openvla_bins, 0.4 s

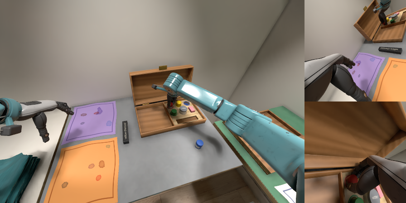R 107 12 688, -10 76 64, 50 -52 69, 22, tips 14 26 124, 21 64 125, 4 64 124. L -343 84 426, 0 72 69, -19 68 -71, 96, tips 15 12 123, 21 -106 124, 4 -106 125. Base. Head -14 43. Camera 523, 0 -73 -69

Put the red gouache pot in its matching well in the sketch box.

127 125 125 129 127 129 66 126 113 131 128 136 130 128 132 129 128 128 128 128 128 128 255 128 128 128 128 128 128 128 128 128 128 128 128 128 128
